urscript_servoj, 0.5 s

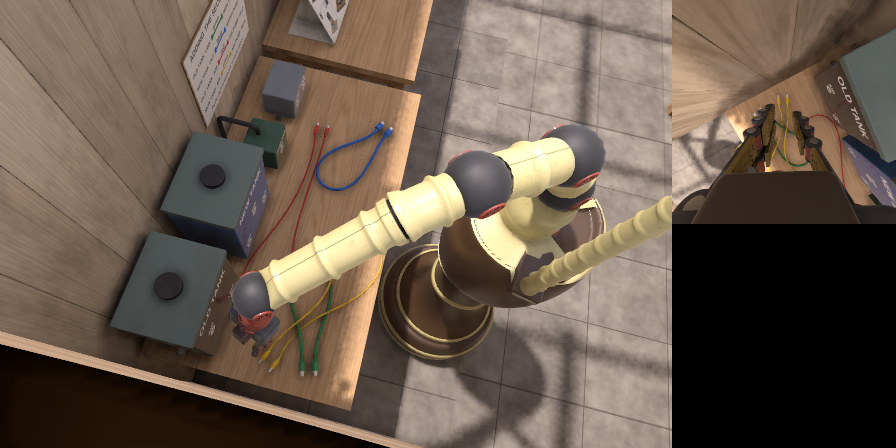R joints -50 29 36 49 7 56 -30, 517 612 396, 4 19 -98, 97 -23 -1, 26. Torso joints 404. Base. Camera 347 668 1454, 11 -35 -93, -90 -43 5
servoj([-0.8640, 0.5147, 0.6290, 0.8483, 0.1196, 0.9728, -0.5313])
rq_move(205)
set_torso([0.404])
set_base([0.000, 0.000, 0.0000])

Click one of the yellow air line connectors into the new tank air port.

servoj([-0.8642, 0.5115, 0.6467, 0.8345, 0.1194, 0.9730, -0.5311])
set_torso([0.351])
